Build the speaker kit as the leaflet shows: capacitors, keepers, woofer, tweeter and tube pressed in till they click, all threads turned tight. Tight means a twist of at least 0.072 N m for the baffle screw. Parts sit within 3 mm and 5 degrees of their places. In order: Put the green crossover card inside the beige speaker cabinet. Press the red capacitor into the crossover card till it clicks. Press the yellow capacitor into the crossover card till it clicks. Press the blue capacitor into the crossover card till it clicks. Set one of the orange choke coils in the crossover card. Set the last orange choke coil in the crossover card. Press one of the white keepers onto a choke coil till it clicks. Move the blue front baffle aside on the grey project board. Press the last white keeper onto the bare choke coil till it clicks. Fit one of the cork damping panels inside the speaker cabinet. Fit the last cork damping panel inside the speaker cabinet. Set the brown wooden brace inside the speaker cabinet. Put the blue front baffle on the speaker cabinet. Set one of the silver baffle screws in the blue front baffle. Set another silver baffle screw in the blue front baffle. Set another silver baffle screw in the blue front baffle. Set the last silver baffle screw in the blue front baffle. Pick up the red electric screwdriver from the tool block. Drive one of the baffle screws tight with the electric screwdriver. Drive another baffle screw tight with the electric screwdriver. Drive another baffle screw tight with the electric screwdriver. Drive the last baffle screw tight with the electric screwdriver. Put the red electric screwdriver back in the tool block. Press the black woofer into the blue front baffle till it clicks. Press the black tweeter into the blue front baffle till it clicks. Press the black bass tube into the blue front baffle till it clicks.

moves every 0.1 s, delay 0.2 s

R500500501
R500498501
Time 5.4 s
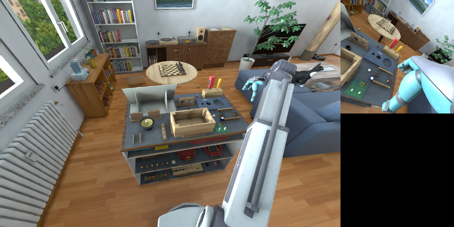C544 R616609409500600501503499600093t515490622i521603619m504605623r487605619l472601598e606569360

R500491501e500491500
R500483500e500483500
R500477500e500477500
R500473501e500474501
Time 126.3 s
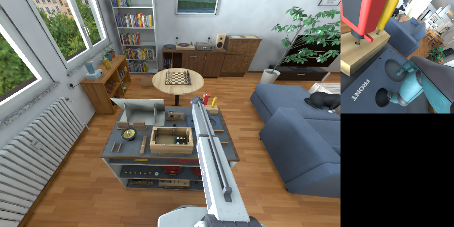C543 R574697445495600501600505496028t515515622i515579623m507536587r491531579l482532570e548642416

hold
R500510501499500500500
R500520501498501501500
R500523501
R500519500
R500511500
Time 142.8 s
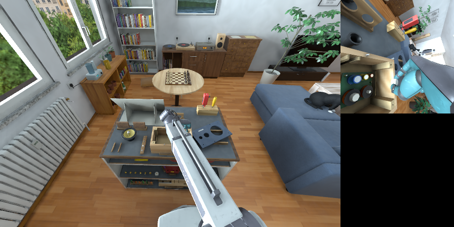C543 R526677390531589468572500569000t514533622i517560622m507533571r492529565l483531557e502629361

R498531496t503515495r499500498
R500525499
R501514500
Rt503513496i501492498m500500499
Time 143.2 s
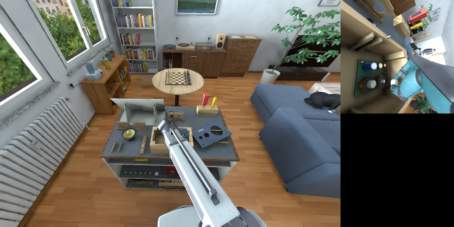C543 R524691383531589467573500569000t514532622i517559622m507533570r492529564l483531557e500640355

Rt502509497i499496499
Rt502507498i499498499m500500502r500500499l500500502
Rm500500503r500500501l501500503
Ri500496499m500500504
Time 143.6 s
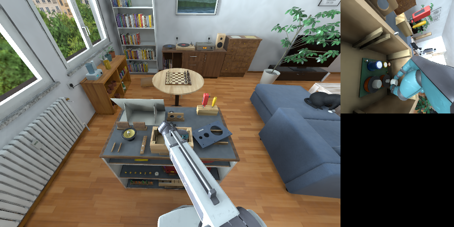C543 R524695383531589467573500569000t515532622i517560622m507533570r492529564l483531557e500643355

Rl501500503
hold
hold
Rt500505499i501494499m500500501r499500500
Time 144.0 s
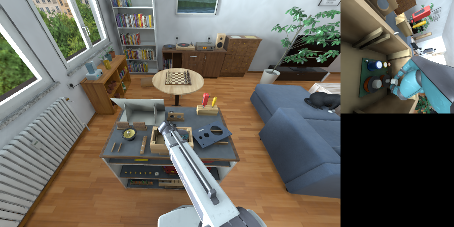C543 R524695383531589467573500569000t516532622i516562622m507533574r492529567l483531559e500643355

hold
R501501501
R501503502
R501505502t500507498l501500502
R501505502
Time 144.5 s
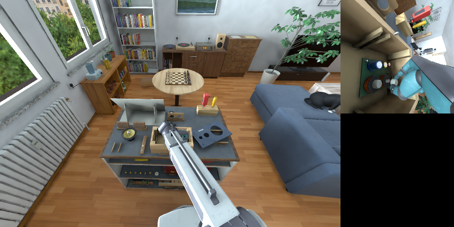C543 R524695383531589467573500569000t515531622i516561622m507533575r492529568l483531560e500643356

R501505502
R501505502
R501505501
R501505501
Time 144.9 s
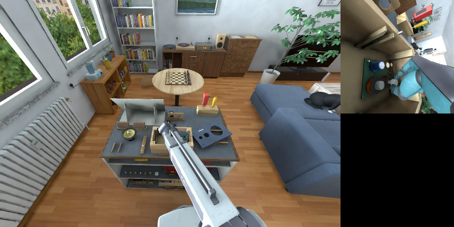C543 R524697384531589467573501569000t515532622i516561622m507533575r492529568l483531560e500645356

R501505501
R501505500
R501504500
R501504500
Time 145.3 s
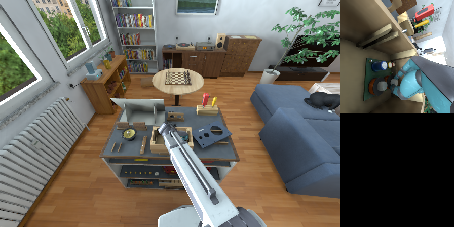C543 R524700384531589467573500569000t515532622i516561622m507533575r492529568l483531560e500647356

R501504500t501508498i501494499l501500501
R501500501t502509497i501493498m500500498r500500497l501500500
Rt503510497i501491498m500500497l501500498
Rm500500496r500500496
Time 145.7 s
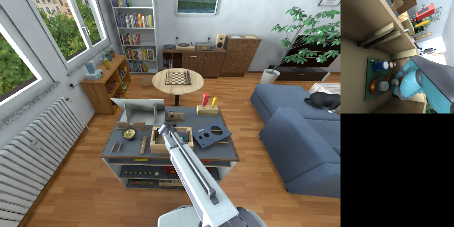C543 R524700384531589467573500569000t514532622i516561622m507533575r492529568l483531560e500648357

Rt502510497i501490498r500500496l500501498
Rt502511497
hold
Rm500500499
R501500500t501505498i501496499
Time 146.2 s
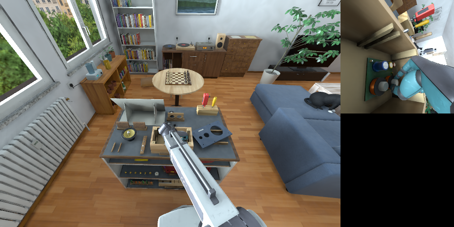C543 R524700384531589467573501569000t515532622i516560622m507533571r492529564l482531557e500648357

Rt500500499i500501500m500500501r500500501
R502499500t500499500m500500501
hold
R501499500t500499500i499500500r500500499
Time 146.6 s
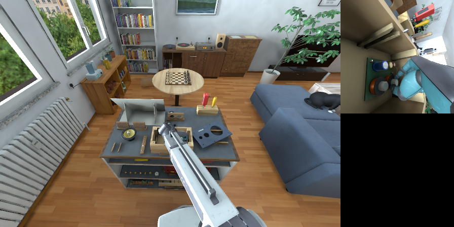C543 R524700384531589467573501569001t515531622i516562622m507533571r492529565l482531557e500647356

R501499501t500499500i500501500r500500499
R501499501t500495500i499506501m500500501r500500501l500500501
Rt500493500i499509501m500501503r500500503l500500507
Rt500495500i499507501m500500508r500499506l500500506
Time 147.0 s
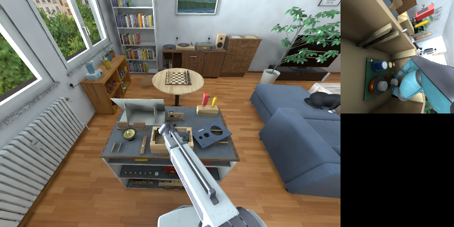C543 R524699384531589467573501569003t515530622i516563622m507533571r492529565l483531557e500647356

Rm500501506r499501508l500501509
Rm499502510r499502506l500501505
R501495500r499502505
R501487500m500502507r500501503l500501502
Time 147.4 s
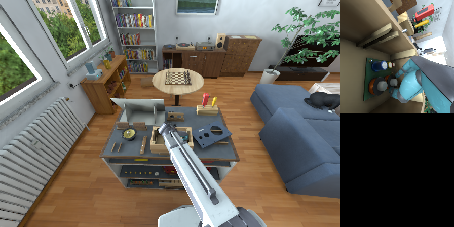C543 R524699384531589467573500569013t515524622i515570623m507534578r492529573l482531565e500647356

R499486499500502500500r500501503l500501502
R496492498500505500500t500501500l500500504
R495498497500507500500
R495500496500508500500
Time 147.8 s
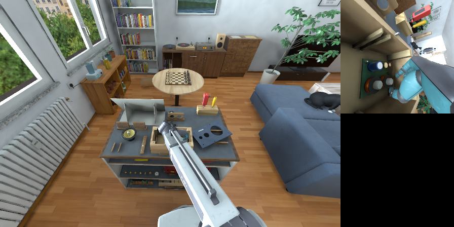C543 R523695383530589466574500567015t515524622i515571623m507536586r491531577l482533568e500644356

R494500496500508500500
R494500496500507500500
R495501497499506500500
R496502497499506500500
